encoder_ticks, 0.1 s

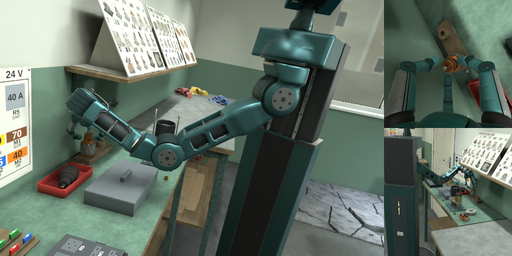R joints 46 46 75 -71 -91 -123, 329 -513 109, -32 -43 -84, 50 68 -54, 43, tips 0 -29 152, 26 15 153, -26 15 153. Torso joints 556. Base. Camera 781 254 462, -77 -56 -31, -63 76 18
2566,2571,2907,1245,1007,654,43,0,-29,152,26,15,153,-26,15,153,556,0,0,2048

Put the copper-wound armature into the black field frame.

2566,2571,2906,1245,1007,654,33,0,-25,152,22,12,152,-22,12,152,556,0,0,2048
